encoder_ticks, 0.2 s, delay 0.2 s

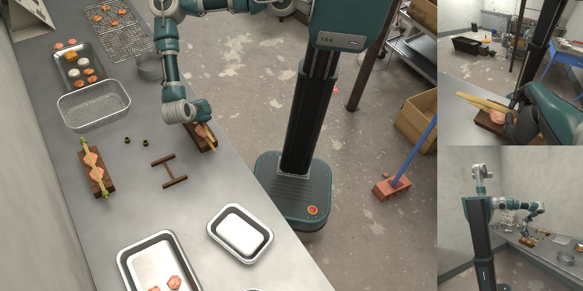R joints 20 82 -57 101 99 -94 -109, 199 -416 91, -34 -30 -89, -67 74 0, 2, tips 18 34 106, 19 56 108, 7 45 66, -10 42 58, -22 41 53. Torso joints 801. Base. Camera 1094 -134 1134, -59 -13 -80, -21 98 -1
2278,2977,1396,3192,3170,984,811,2,18,34,106,19,56,108,7,45,66,-10,42,58,-22,41,53,801,0,0,2048

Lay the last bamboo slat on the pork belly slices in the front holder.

2320,2950,1342,3176,3165,1004,825,0,18,37,105,20,52,106,7,45,66,-10,42,58,-21,41,53,801,0,0,2048
